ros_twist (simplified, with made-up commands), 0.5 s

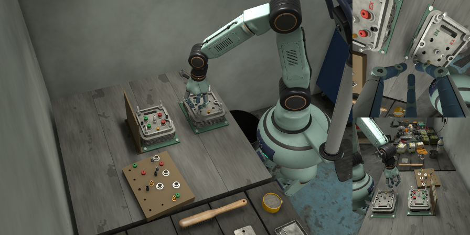R 309 -169 150, -1 0 -100, -100 7 1, 21, tips 0 -19 146, 16 10 146, -16 9 146. Base. Camera 791 885 1287, -24 -64 -73, -94 34 1

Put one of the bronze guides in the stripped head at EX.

twist: {linear: {x: 0.130, y: 0.110, z: -0.022}, angular: {x: 0.00, y: 0.00, z: 0.70}}
gripper: {position: 0.022}
thumb: {thumb_x: 0.000, thumb_y: 0.000, thumb_z: 0.000}
index: {index_x: 0.000, index_y: 0.000, index_z: 0.000}
middle: {middle_x: 0.000, middle_y: 0.000, middle_z: 0.000}
cmd_vel: {linear: {x: 0.000, y: 0.000}, angular: {z: 0.000}}
